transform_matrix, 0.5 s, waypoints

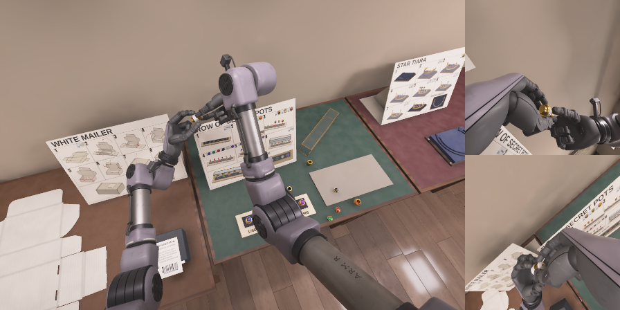R 659 -56 380, 6 89 -45, 50 -41 -76, 11, tips 15 34 124, 22 61 125, 5 60 125, -12 43 56, -28 40 51. L 657 -32 364, 1 -90 43, -97 -10 -20, 23, tips 16 -28 124, 22 -67 125, 5 -65 125, -12 -43 55, -28 -40 51. Base. Head -17 60. Camera 223 -20 877, 47 -15 -87, -30 -96 0
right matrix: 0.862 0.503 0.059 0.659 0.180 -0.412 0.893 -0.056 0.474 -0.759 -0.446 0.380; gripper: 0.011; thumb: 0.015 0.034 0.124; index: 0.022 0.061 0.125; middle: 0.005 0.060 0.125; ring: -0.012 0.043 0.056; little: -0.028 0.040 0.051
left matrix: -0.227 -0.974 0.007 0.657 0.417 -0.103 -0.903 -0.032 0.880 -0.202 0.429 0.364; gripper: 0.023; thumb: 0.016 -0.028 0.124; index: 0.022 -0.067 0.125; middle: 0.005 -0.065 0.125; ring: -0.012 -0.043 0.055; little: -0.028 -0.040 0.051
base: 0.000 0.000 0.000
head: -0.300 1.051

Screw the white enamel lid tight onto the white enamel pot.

right matrix: 0.336 0.939 0.068 0.658 0.378 -0.201 0.904 -0.056 0.863 -0.278 -0.422 0.379; gripper: 0.000; thumb: 0.017 0.052 0.118; index: 0.021 0.051 0.122; middle: 0.005 0.051 0.121; little: -0.028 0.040 0.052
left matrix: 0.293 -0.956 0.014 0.659 0.396 0.108 -0.912 -0.031 0.870 0.272 0.411 0.366; gripper: 0.029; thumb: 0.016 -0.026 0.124; index: 0.022 -0.069 0.125; middle: 0.005 -0.069 0.125; ring: -0.012 -0.042 0.060; little: -0.027 -0.038 0.057
